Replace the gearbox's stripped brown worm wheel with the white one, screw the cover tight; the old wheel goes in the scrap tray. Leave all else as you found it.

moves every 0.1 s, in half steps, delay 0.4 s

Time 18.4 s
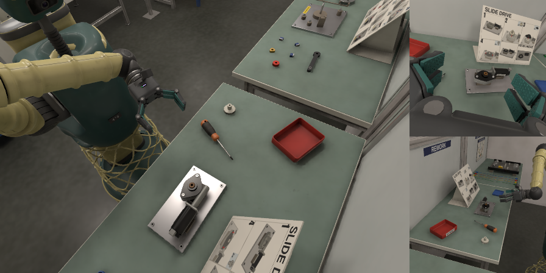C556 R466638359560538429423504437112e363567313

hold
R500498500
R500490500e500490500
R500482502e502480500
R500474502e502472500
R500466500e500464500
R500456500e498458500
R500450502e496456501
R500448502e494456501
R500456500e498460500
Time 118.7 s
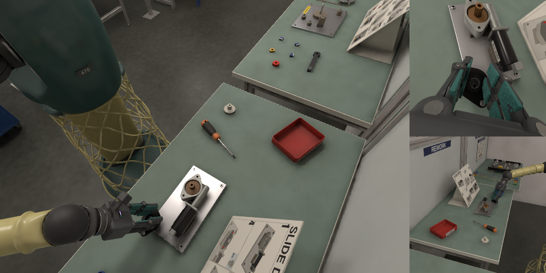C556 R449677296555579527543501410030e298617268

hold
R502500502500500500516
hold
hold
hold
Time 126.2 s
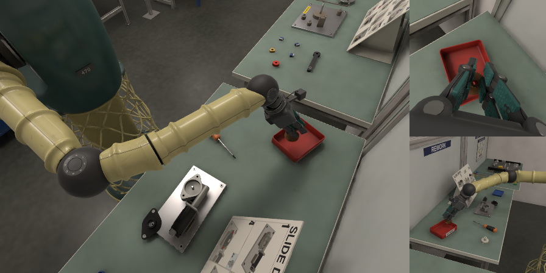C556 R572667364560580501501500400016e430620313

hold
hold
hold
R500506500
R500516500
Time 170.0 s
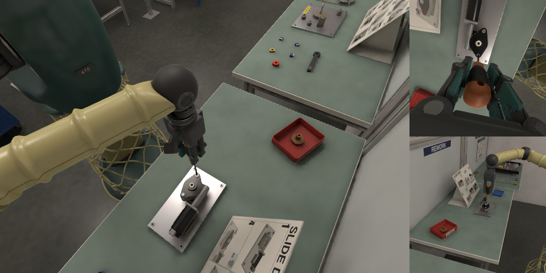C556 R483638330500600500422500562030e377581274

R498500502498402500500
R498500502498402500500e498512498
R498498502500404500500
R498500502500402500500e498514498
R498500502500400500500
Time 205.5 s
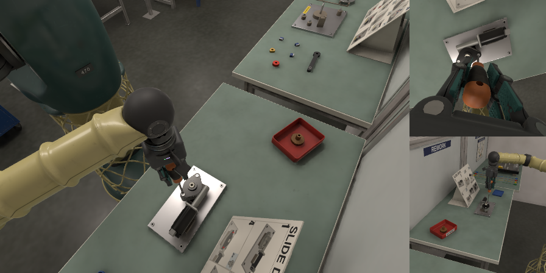C556 R473638314500600499414500448030e363597268

R500498502500402502500e500504498
R500498500500402502500
R498500500500400500500e498502498
R498498500500400500500
R498498500500402500500e500502498
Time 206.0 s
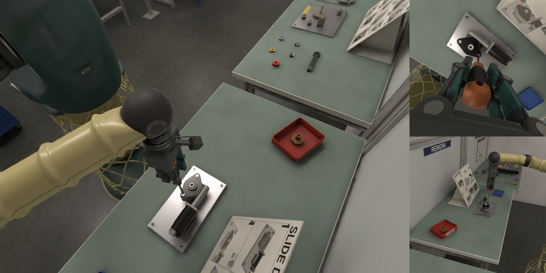C556 R472638315500600500492500400030e363599268

R500498500500404502500
R500500500500402502500
R498500500500400500500e500506498
R498500500500402500500
R500500498500404500500
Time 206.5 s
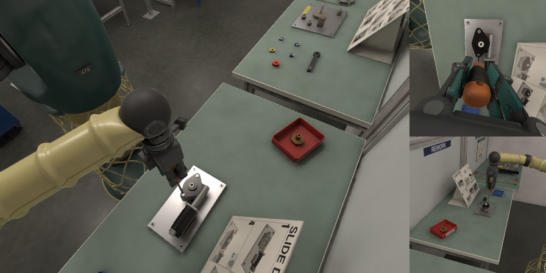C556 R472637314500600500576500435030e363599268

R504498499500402502500
R504498501500402502500
R500498500500408500500
R500500498500444500500
hold
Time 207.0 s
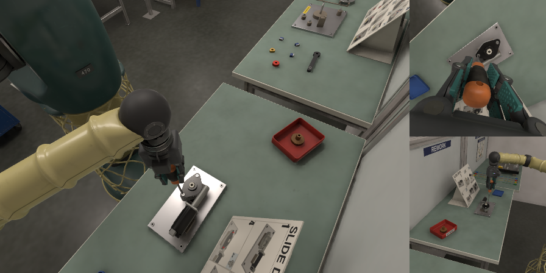C556 R472638314500600500597500524030e362598267

Re502524502
Re500522500
hold
hold
R498506502500498500500
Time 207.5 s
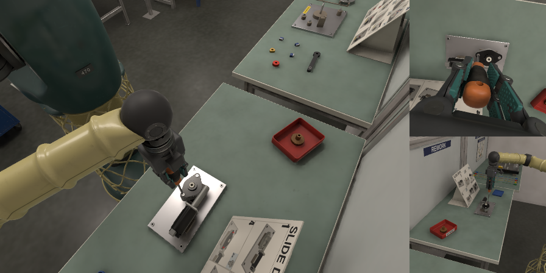C556 R472638313500600500571500570030e363599268

R500512502500506500500
R498510502500542498500e496512499
R496504501500580498500e496510499
R500504502500596500500
R502504502502598502500e502500500
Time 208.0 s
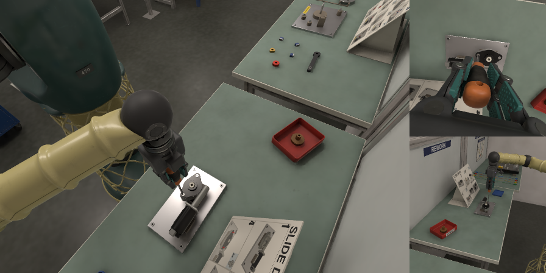C556 R472639314500600500571500570030e362600267

R499504504500596500500
R499504504500598500500e502504500
R500504502502600500500
R502504502502598500500
R502504502502598500500
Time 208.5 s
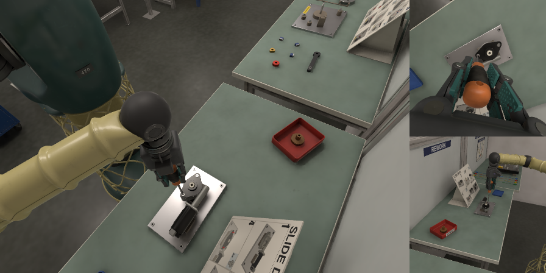C556 R472639314500600500600500500030e362600267

R500504502502598500500
R502504502502598500500
R502504502502600500500
R502504502502600500500
R502504500502598500500
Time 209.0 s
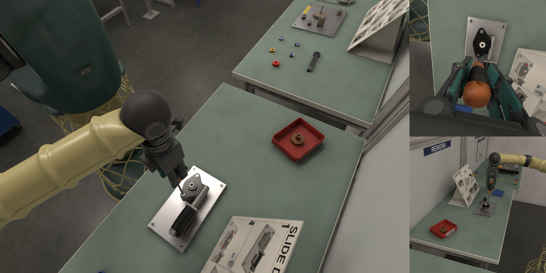C556 R472639314501600499558499419030e362599267

R502504500502598500500
R502504500502598500500
R502504500502598500500
R502504498502600500500
R502504500500598500500
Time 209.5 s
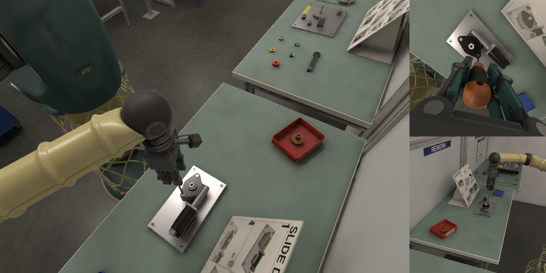C556 R472639314501600499467499406030e362595267

R502504500500598500500
R502504500500600500500
R498504500500598498500
R498504498500598498500
R500504498500598500500e509588497
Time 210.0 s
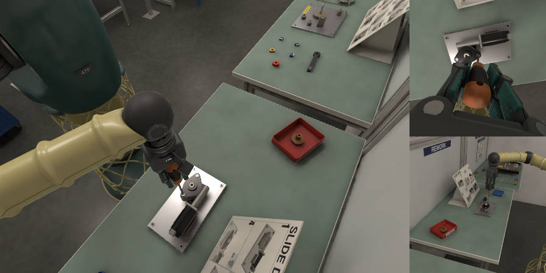C556 R472639314500600500404500471030e362590268

R502504500500596502500
R498500498500574500500
R498490498500530500500
R500488502498476500500e504500501
R503492505498430502500e506504501
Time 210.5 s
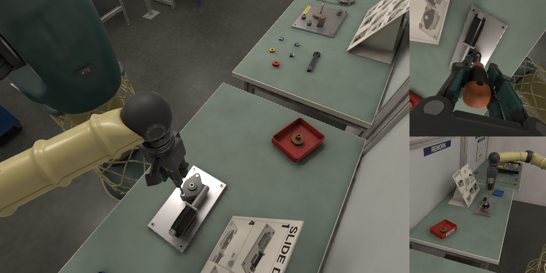C556 R472639314501600500419501558030e362598267

R504500503500406502500e504504501
R500500502500402500500
R500498502500404500500e502500500
R500496502500404500500
R500498502500402500500e502504500
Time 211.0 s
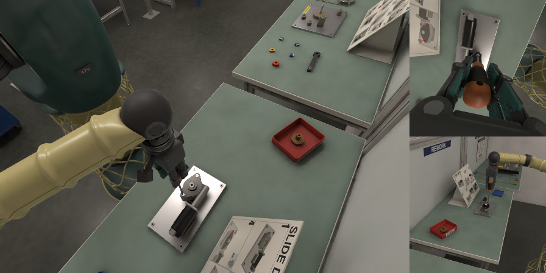C556 R472638314500600500413500549030e363599268

R500500502500402500500
R498500502500404500500e502504500
R500498502500402500500
R500500502500400500500
R499498504498402502500
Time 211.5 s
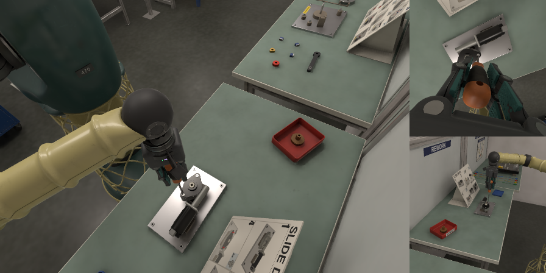C556 R472638314500600500409500458030e363599268

R495498503498402500500
R498498502500402500500
R500500500500402502500
R502500500500400502500
R498500500500404500500
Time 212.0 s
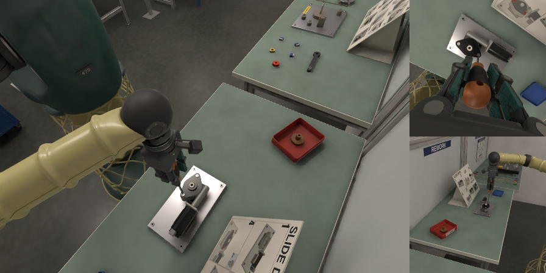C556 R472638315500600499481499402030e362598267

R498498500500404500500
R498498498500402500500
R500498498500400500500
R502500500500402502500
R500500502498402502500
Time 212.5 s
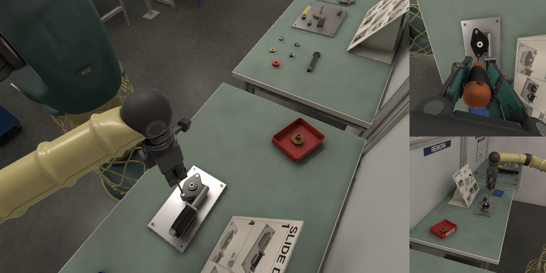C556 R471638314500600500568500427030e362596267

R498500500498402500500
R498498498500404500500
R502498498500404502500
R504500501500420502500
R500500500500460500500
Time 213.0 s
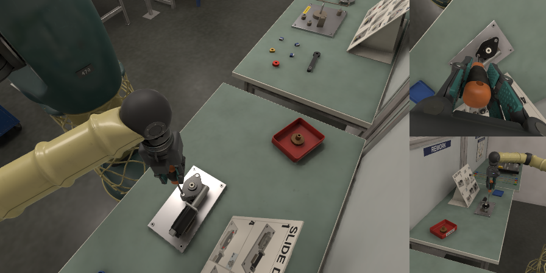C556 R471638314500600499599500514030e361595267

R500498500500490500500
Re508558499
hold
R502500502
Re506546499
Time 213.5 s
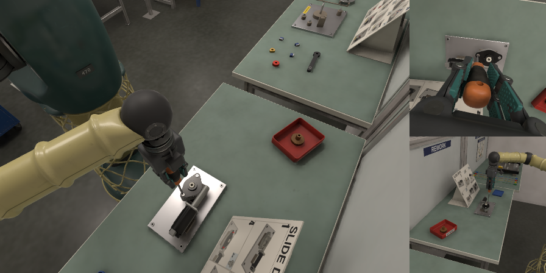C556 R472638313500600500571500570030e361594267

R500504502e504540499
R502516500
R502512502500518500500
R499508504500558500500
R499506504500588500500e496484499
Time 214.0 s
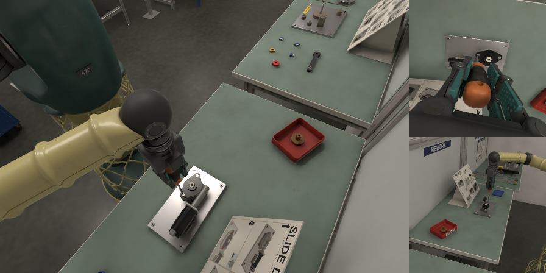C556 R472638314500600500571500571030e362599267

R498506500502598498500
R498506502502600498500
R501506504500600500500e502502500
R504506503502600502500
R502506502502600500500e502504500
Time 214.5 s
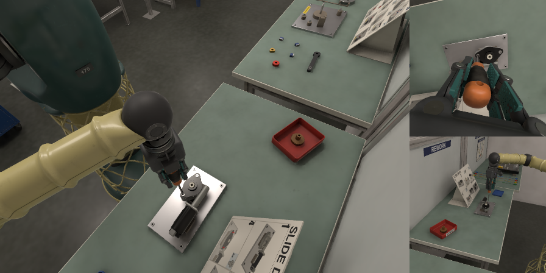C556 R472639314500600499595500530030e361596267

R500506500502600500500
R498506500502600498500
R502506500502600500500e500498500
R504504501502600502500
R502504502502600500500e502504500
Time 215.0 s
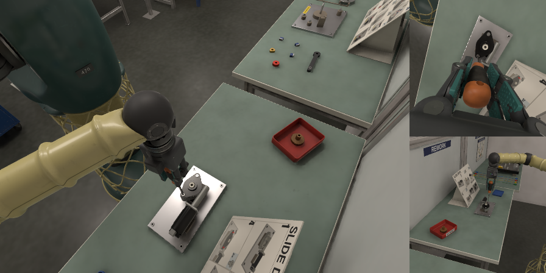C556 R472639315500600499579499439030e362595267

R501504504500600500500
R499504504500600498500
R500504502502600498500e498502500
R504504499504600501500
R505504497504598501500
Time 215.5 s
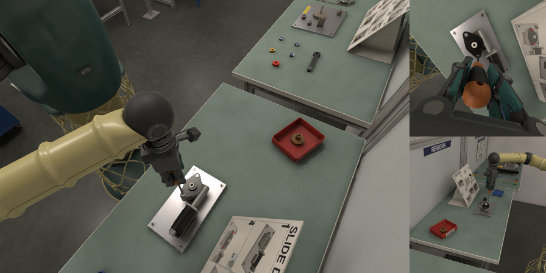C556 R472639314500600499497499400030e362594268

R502504498502600498500e498500500
R500504500500600498500
R500504500500600498500e498500500
R500504500500600498500
R500504500500598498500e498500500
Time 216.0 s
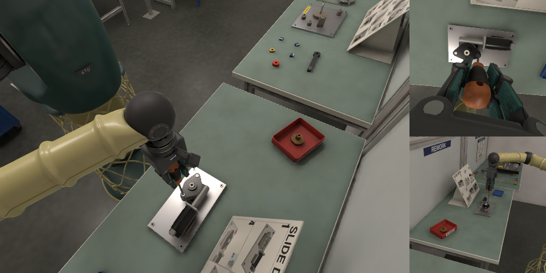C556 R473639314499600500417499445030e362592268

R500504500500600498500
R502504500500600500500e500496500
R502504500500588500500
R502504500500548500500
R498504500500516498500
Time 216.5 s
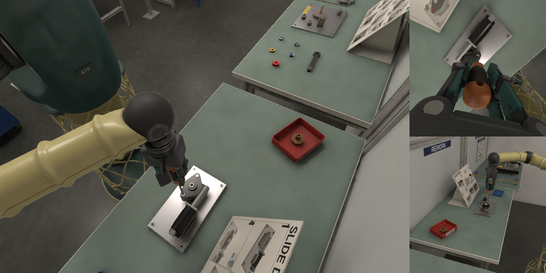C556 R472639314500600500407500536030e362591268

hold
hold
R502496502500490502500
R504488503500474502500e504502501
R500488502500444500500e502506500
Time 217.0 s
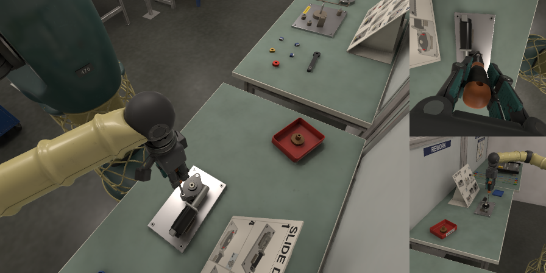C556 R472639314501600499435501576030e361590267

R498496500500414500500e502508500
R500498500500400500500
R504500503500400502500
R504498503500400502500e504506501
R500498502500398500500
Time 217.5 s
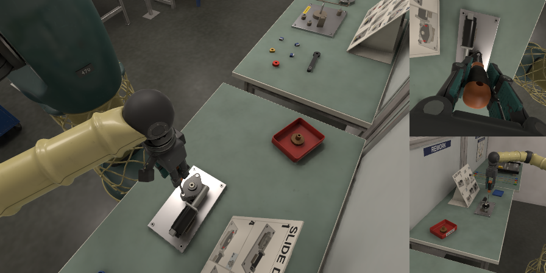C556 R472638314500600500414500552030e362591268

R498500502500398500500e494510497
R498498502500406500500
R500500502500442500500
hold
R500500502500498500500
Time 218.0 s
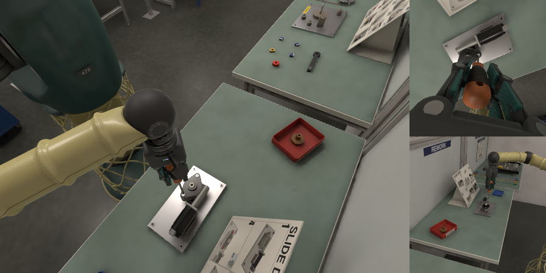C556 R473638314500600500409500458030e362593268

hold
hold
hold
R500500500
hold
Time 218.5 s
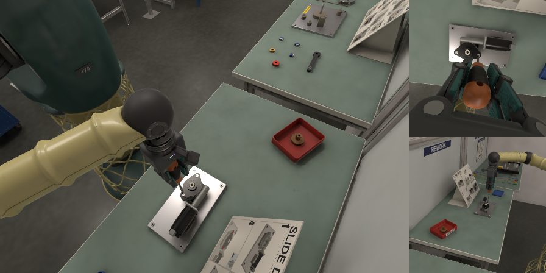C556 R472638314500600500430500429030e362593268

R500506498
R500512500500506500500
R500510500500542500500e500508500
R500504500500580498500e498506500
R502504498500596500500
R502504498500598500500e500498500
R500500500500474500500
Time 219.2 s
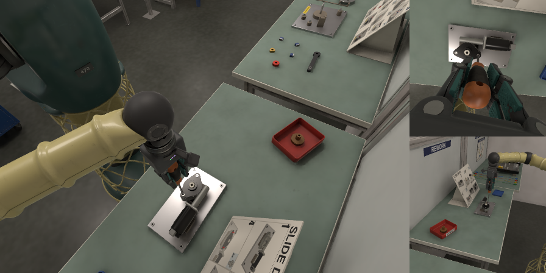C556 R472639314500600500425500434030e362593267

hold
hold
hold
hold
R500496502500502500500
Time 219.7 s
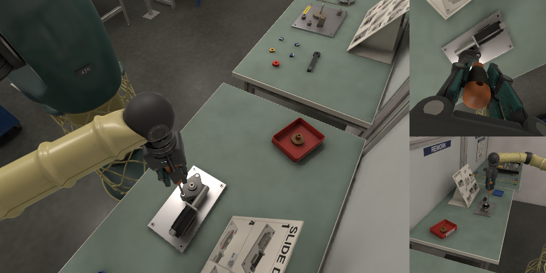C556 R472639314500600500405500469030e362593267

R502492502500504500500
R505474505500492500500
R510458510500474500500e515486505
R522456524498440500500e533488510
R537464535498410500500e546490514
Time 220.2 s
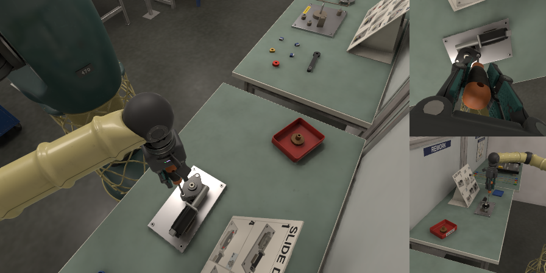C556 R472639314500600500407500463030e362593267

R552478541500398500500e563492521
R562492551500394502500e571500525
R561498555498394500500e574500529
R559500557498396500500e570500530
R558498553500396500500e569506532
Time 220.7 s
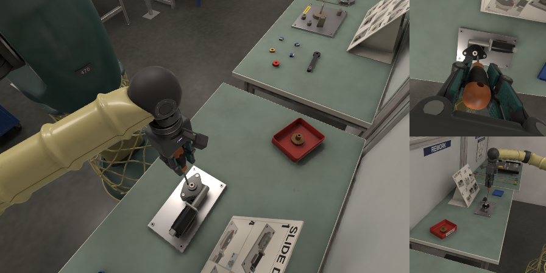C556 R480629321500600500448500414030e372589271

R560498551500396500500e567504534
R560504551500398500500e565506536
R557508548500396500500e559508535
R547518543500396498500e551514531
R537536533500400498500e535520522
